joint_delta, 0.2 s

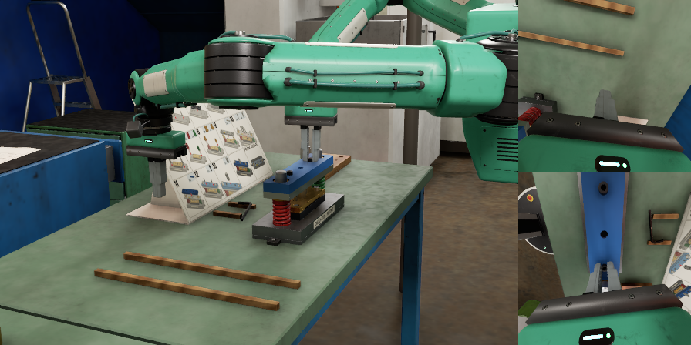R joints 115 22 -122 110 -74 61 159, 513 -60 137, 1 2 -100, 99 16 1, 11. L joints 96 34 -105 74 -83 80 -52, 715 250 122, 0 0 -100, 100 0 0, 0. Torso joints 654. Base. Camera -46 1349 513, 42 -87 -26, -90 -43 -3

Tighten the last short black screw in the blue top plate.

R500500499501500500502489 L500500500500500500500501
